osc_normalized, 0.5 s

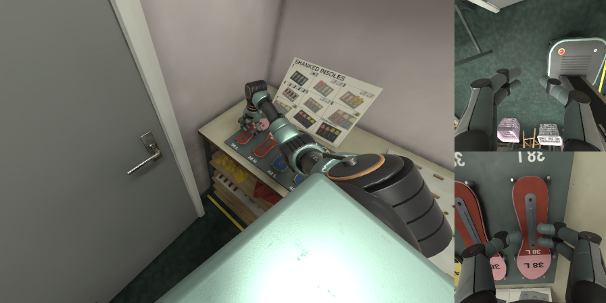R 546 -499 886, 0 0 -100, 99 17 0, 20, tips 0 -19 129, 12 18 131, -12 18 131. L 208 290 774, -3 13 -99, -11 -99 -12, 30, tips 0 24 145, 12 -23 147, -12 -23 147. Base. Head -36 52. Camera 115 -45 1512, 50 -36 -79, -59 -81 0

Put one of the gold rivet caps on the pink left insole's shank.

[-0.010, -0.005, 0.004, 0.000, 0.000, 0.000, 0.69, 0.000, 0.000, 0.000, 0.000, 0.000, 0.000, 0.000, 0.000, 0.000, -0.008, -0.003, 0.003, 0.000, 0.000, 0.000, 0.52, 0.000, 0.000, 0.000, 0.000, 0.000, 0.000, 0.000, 0.000, 0.000, -0.551, 0.077, -0.253, 0.000, 0.000]
